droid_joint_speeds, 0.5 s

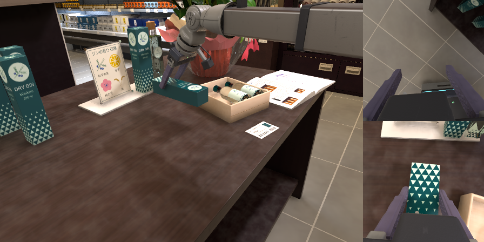R joints 57 168 158 5 -56 -9, 535 -881 124, 37 -43 -83, -76 -65 0, 52. L joints 0 155 187 0 -90 0, 793 170 84, 0 0 -100, 0 -100 0, 80. Torso joints 533. Camera 563 -99 397, -7 -88 -47, -99 10 -5

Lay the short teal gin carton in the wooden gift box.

[0.25, -0.018, -0.017, -0.04, 0.00, 0.09, 0.56, 0.00, 0.000, 0.000, 0.00, 0.00, 0.00, 0.00, 0.000]
